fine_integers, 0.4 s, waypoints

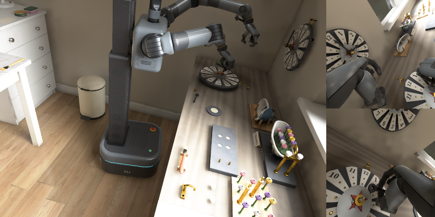R 565 135 874, 1 0 -100, 86 -50 1, 0, tips 18 35 107, 24 53 109, 6 45 63, -14 42 56. L 681 217 1033, 1 0 -100, -71 71 -1, 19, tips 17 -22 107, 26 -71 109, 6 -44 74, -13 -40 66. Base. Camera 117 -1282 1530, 5 80 -60, 99 5 15
56545,13491,87353,27181,15595,104,0,1751,3472,10703,2450,5324,10870,560,4499,6342,-1353,4244,5628,68094,21706,103276,-11962,28971,-126,1935,1720,-2169,10735,2621,-7147,10898,560,-4360,7444,-1313,-4047,6634,0,0,0

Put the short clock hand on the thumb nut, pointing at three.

54841,14838,86732,27242,15558,71,56,1847,3783,10574,2451,4932,10637,560,4507,6342,-1342,4248,5620,68090,21631,103296,-11962,28965,-124,1999,1713,-2179,10747,2624,-7175,10912,560,-4401,7416,-1317,-4048,6642,-5,0,-6
